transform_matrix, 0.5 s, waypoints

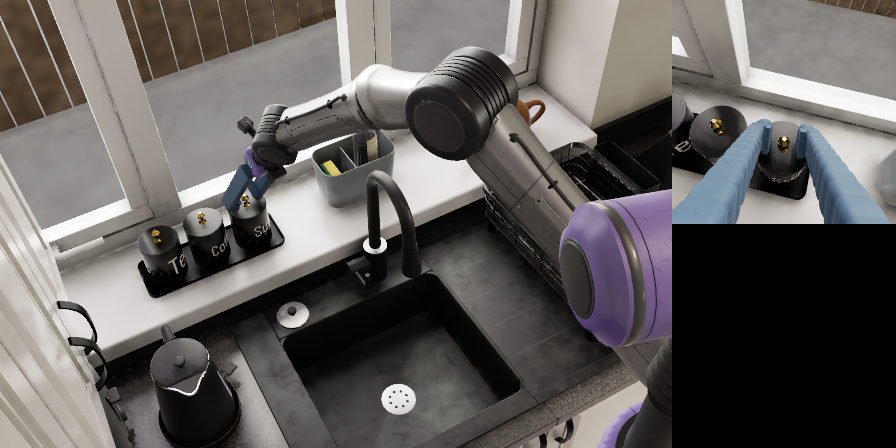R 996 378 155, 57 9 -82, 14 -99 -1, 38. Camera -237 663 1364, 63 -26 -73, -45 -89 -7
matrix: 0.810 0.140 0.569 0.996 0.111 -0.990 0.086 0.378 0.575 -0.006 -0.818 0.155; gripper: 0.038

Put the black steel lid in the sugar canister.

matrix: 0.810 0.142 0.569 0.953 0.113 -0.990 0.086 0.372 0.575 -0.005 -0.818 0.238; gripper: 0.094
